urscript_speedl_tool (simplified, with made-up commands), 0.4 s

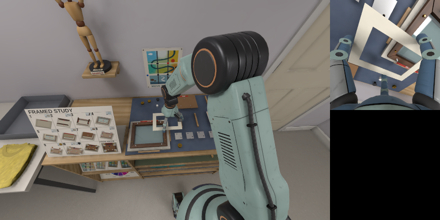R 28 653 418, 0 100 0, -100 0 -7, 142, tips 0 -80 147, 72 39 146, -68 36 147. Base. Camera 737, 0 80 61, 100 0 0

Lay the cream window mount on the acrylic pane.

speedl(in_tool([0.111, 0.226, 0.009, 0.02, 0.01, -0.02]), a=5)
rq_move(25)
set_thumb([0.000, 0.000, 0.000])
set_index([0.000, 0.000, 0.000])
set_middle([0.002, 0.002, 0.000])
set_base([0.000, 0.000, 0.000])
